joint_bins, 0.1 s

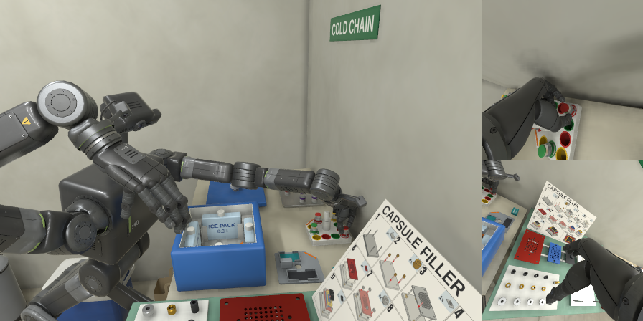R joints 22 127 33 109 121 -81 36, 378 -302 359, 0 0 -100, 100 0 0, 96, tips 15 -12 123, 21 106 124, 4 106 125, -13 107 122, -28 104 102. L joints 94 5 -61 38 24 -97 80, 735 187 51, 1 3 -100, -54 -84 -3, 17, tips 15 -25 124, 16 -69 126, 6 -44 70, -10 -41 62, -22 -40 56. Torso joints 159. Base. Camera 661 -688 628, -27 89 -36, 96 27 -6

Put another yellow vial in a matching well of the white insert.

128 128 128 128 128 128 128 255 128 128 128 128 128 128 128 128 128 128 128 128 128 128 128 133 129 127 129 131 125 126 49 128 128 128 128 128 128 128 128 128 128 128 128 128 128 129 128 128 128 128
